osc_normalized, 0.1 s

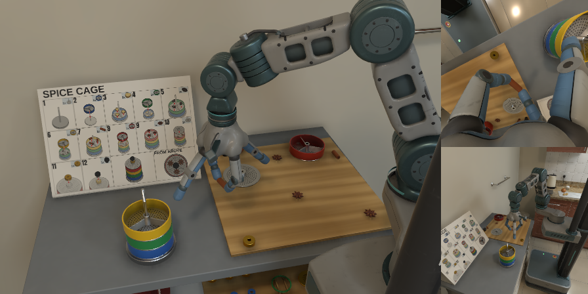R 388 306 165, 1 0 -100, 94 35 0, 29, tips 0 -23 157, 114 0 146, 0 25 157, -119 0 143. Base. Camera -318 449 744, 81 -16 -56, -20 -98 -1

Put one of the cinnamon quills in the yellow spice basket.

[0.007, 0.140, 0.031, -0.001, -0.010, 0.043, 0.83, 0.000, 0.000, 0.000, 0.000, 0.000, 0.000, 0.000, 0.000, 0.000, 0.000, 0.000, 0.000, 0.000, 0.000, 0.000]
